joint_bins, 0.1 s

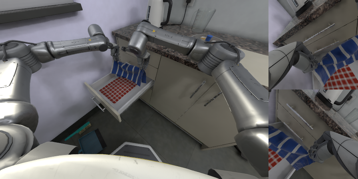R joints 85 26 -64 83 -130 99 -92, 666 28 768, -1 -1 -100, 93 -37 0, 0, tips 17 40 134, 25 53 135, 6 52 136, -11 52 132. L joints 73 62 -69 99 68 -55 38, 748 238 766, -1 0 -100, -93 37 1, 0, tips 17 -41 134, 25 -53 135, 7 -52 136, -11 -52 132. Torso joints 470. Base. Camera 131 12 1164, 63 8 -77, 13 -99 0

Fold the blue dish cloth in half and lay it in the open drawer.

125 115 130 111 118 125 127 0 128 128 128 128 128 128 128 128 128 128 128 128 125 123 127 111 136 136 108 1 128 128 128 128 128 128 128 128 128 128 128 128 132 128 128 128
